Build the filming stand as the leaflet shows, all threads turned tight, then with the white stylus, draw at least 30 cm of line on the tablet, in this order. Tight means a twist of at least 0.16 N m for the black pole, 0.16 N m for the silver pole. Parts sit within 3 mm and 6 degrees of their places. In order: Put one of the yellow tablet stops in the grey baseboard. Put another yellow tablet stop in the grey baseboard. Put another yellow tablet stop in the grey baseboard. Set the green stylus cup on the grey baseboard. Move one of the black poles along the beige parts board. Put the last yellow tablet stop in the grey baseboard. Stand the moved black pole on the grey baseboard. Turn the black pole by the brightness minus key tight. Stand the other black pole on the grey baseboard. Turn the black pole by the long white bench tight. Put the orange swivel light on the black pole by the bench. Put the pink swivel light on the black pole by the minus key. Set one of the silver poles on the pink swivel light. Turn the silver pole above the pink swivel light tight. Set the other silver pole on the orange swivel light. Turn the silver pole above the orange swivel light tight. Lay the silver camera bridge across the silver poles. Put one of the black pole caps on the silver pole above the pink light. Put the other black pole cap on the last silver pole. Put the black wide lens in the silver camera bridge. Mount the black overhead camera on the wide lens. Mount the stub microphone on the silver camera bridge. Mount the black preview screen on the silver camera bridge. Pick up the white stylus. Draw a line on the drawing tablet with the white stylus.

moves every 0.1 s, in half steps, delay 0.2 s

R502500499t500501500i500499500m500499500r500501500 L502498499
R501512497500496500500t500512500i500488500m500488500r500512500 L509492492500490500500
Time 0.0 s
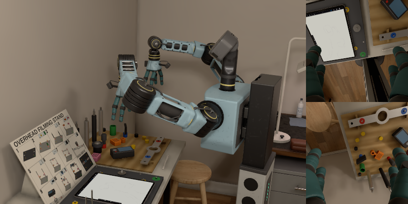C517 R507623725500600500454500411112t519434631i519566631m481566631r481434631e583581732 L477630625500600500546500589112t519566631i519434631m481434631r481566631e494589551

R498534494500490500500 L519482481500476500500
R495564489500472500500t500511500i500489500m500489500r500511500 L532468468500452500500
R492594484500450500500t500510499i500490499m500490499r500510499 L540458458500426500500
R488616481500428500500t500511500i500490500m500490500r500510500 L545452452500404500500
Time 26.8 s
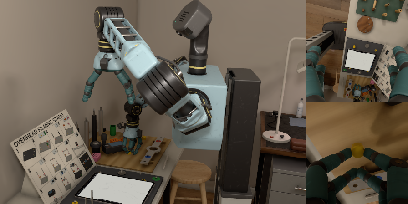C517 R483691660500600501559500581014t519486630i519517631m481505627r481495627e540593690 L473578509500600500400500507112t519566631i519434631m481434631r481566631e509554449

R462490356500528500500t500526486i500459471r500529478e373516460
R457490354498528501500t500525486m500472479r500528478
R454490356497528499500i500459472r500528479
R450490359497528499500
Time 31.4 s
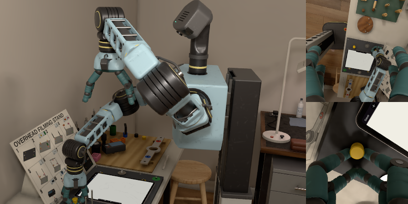C517 R435698559498600501597501525014t518485630i519515629m481505627r481495627e478614616 L473578508500600500400500507112t519566631i519434631m481434631r481566631e509554449

Ri501461474m500472479
Ri501462474r500528479
Rt501526486i501463475m500473480r500527480
Ri501463476m500474481
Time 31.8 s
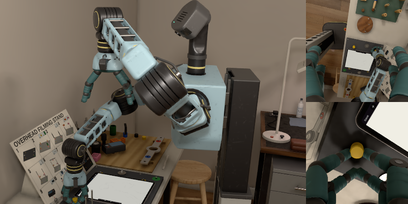C517 R435697559499600500597501525013t518485630i519515630m481505627r481495627e478613617 L472578508500600500400500507112t519566631i519434631m481434631r481566631e509554449

Rt501525487i501464476r500526481
Rt500515494i501478489m500485491r500516491
R500484504t500501499i500498499m500498499r500502499
Rt500498500i500502500m500502500r500498500
R500484504t500497500i500504500m500504500r500496500
R503484508t500492500i500509500m500512501r500488501
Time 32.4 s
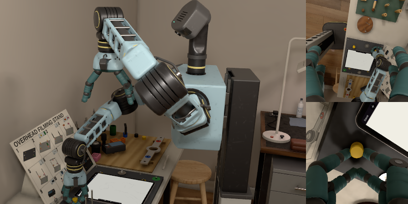C517 R435697559499600499597501525014t518485631i519515630m481505627r481495627e478613618 L472578508500600500400500507112t519566631i519434631m481434631r481566631e509554449

R506478513t500487500i500513501m500517503r500483503
R513470532500498500500t500491500i500508501m500516503r500484503
R526466567500496500500m500512502r500488502
R540466603500492500500i500501500m500507501r500493501
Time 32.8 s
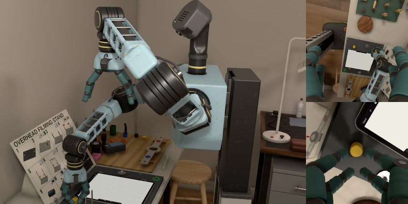C517 R435694560499600500597501525031t518476631i519524631m481515629r481485629e477612619 L473578508500600500400500507112t519566631i519434631m481434631r481566631e509554449

R550472630501488497500
R555480643501484497500
R558486646501482497500e544468636
R558488646501482497500r500499500e557468630
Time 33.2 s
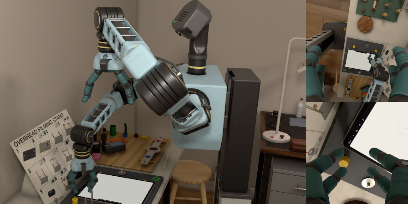C517 R441688575498600500596502529040t518472631i519528631m481527631r481473631e478607638 L473578508500600500400500507112t519566631i519434631m481434631r481566631e509554449

R559490648501482497500m500501500e569468622
R559492648501482497500e580470615
R557496649502480499500
R557496649502480499500
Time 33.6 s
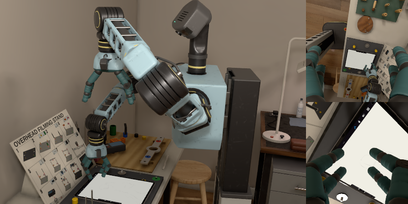C517 R449686597498600500593502538040t518472631i519528631m481527631r481473631e487602661 L473578508500600500400500507112t519566631i519434631m481434631r481566631e509554449

R557498649502480499500
R558498646501480497500
R558500646501482497500
R558500646502482499500
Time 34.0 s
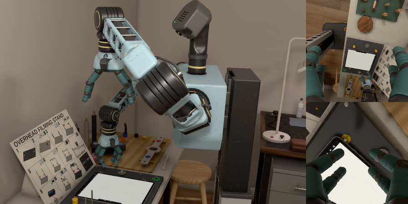C517 R461685626498600500587501550040t518472631i519528631m481528631r481472631e505597679 L473578508500600500400500507112t519566631i519434631m481434631r481566631e509554449

R558500646502482499500
R556500644502480499500
R556502644502480499500
R555504645502480499500
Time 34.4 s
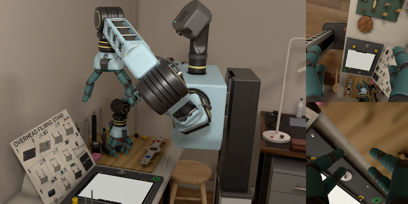C517 R471685651499600499581501559040t518472631i519528631m481528631r481472631e527594688 L473578508500600500400500507112t519566631i519434631m481434631r481566631e509554449

R555504645502482499500
R556504644502482499500
R556504644502482499500e558494494
R556506644503480501500e543498494
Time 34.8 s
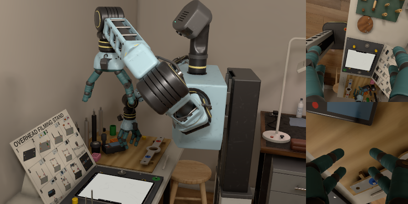C517 R480686676500600499573501568040t518472631i519528631m481528631r481472631e544591690 L473578509500600500400500507112t519566631i519434631m481434631r481566631e509554449

R556508644503480501500e530502495
R555510643503482501500
R552512638502484499500
R547514622502486499500
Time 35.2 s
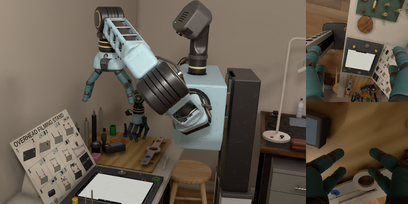C517 R490687702500600499565501576040t518472631i519528631m481528631r481472631e553590689 L473577509500600500400500507112t519566631i519434631m481434631r481566631e509554449

R535516596
R524514563503494501500
R513508532
hold
